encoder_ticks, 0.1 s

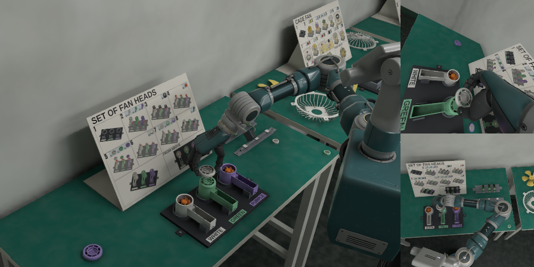R joints 92 67 -100 123 72 -48 24, 477 -145 127, -1 0 -100, 78 62 -1, 45, tips 15 14 125, 24 75 125, 6 74 126, -11 43 56, -22 42 51. Torso joints 665. Base. Camera 150 927 1035, 26 -78 -57, -93 -36 7
3090,2811,911,3446,2871,1502,2318,45,15,14,125,24,75,125,6,74,126,-11,43,56,-22,42,51,665,0,0,2048

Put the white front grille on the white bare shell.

3076,2713,924,3384,2921,1523,2231,30,15,27,123,23,70,125,6,68,124,-11,43,55,-22,41,51,665,0,0,2048
